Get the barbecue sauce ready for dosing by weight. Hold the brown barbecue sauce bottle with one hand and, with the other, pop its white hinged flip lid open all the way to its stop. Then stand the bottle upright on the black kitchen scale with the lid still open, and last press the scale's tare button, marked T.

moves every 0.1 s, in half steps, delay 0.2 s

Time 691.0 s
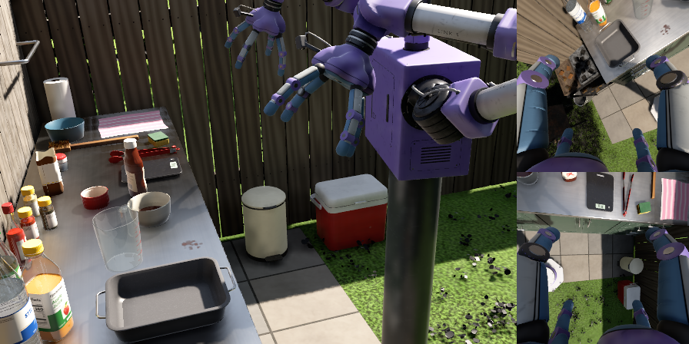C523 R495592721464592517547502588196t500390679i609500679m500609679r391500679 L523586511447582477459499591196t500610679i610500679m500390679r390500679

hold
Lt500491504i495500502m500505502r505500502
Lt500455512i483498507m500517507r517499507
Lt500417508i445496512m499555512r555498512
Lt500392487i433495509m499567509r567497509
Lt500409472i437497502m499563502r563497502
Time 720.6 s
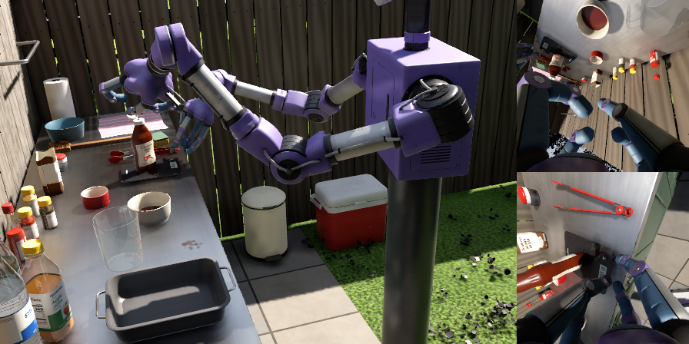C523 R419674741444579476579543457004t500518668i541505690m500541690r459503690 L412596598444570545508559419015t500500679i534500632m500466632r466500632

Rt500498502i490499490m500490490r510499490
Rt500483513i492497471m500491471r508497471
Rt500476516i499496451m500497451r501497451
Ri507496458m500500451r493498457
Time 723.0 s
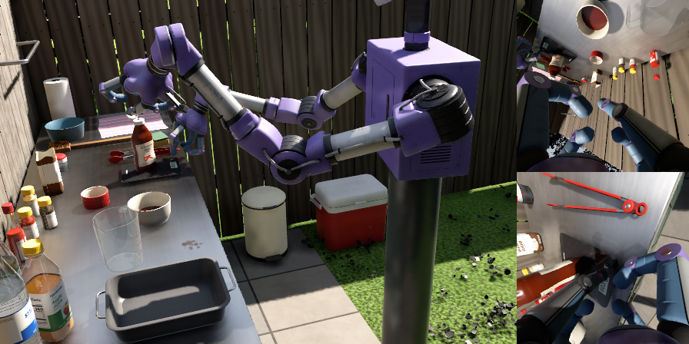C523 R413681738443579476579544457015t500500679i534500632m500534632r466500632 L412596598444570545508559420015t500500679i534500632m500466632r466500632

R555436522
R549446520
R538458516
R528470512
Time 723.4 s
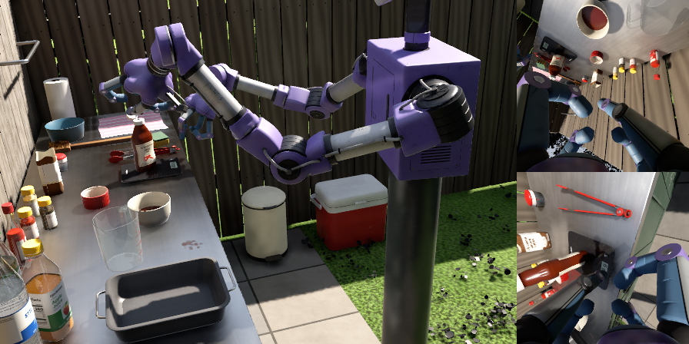C523 R423667743443579476579544457015t500500679i534500632m500534632r466500632 L412596598444570545508559420015t500500679i534500632m500466632r466500632

R517482508
R507492504
hold
hold
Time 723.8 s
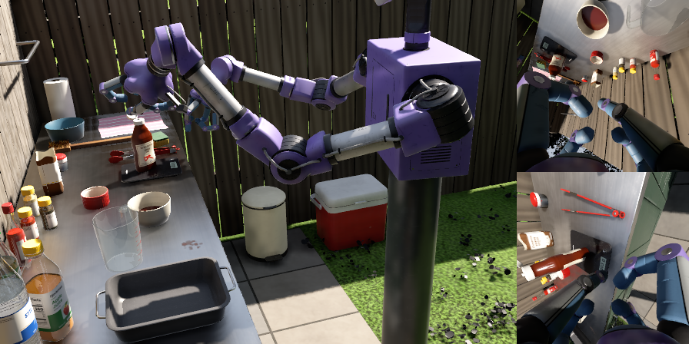C523 R428662745443579476579544457015t500500679i534500632m500534632r466500632 L412596598444570545508559420015t500500679i534500632m500466632r466500632

hold
hold
hold
hold
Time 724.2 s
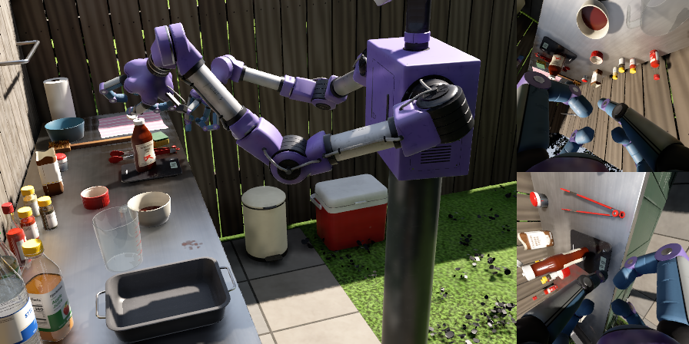C523 R428662745444579476579543457015t500500679i534500632m500534632r466500632 L412596598444570545508559419015t500500679i534500632m500466632r466500632

hold
hold
hold
hold
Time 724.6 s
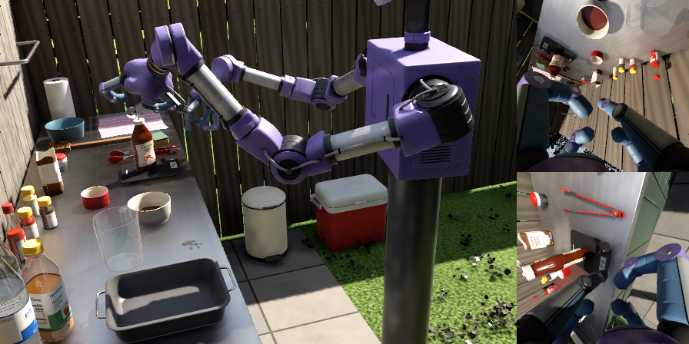C523 R428662745444579476579543457015t500500679i534500632m500534632r466500632 L412596598444570545508559419015t500500679i534500632m500466632r466500632

done
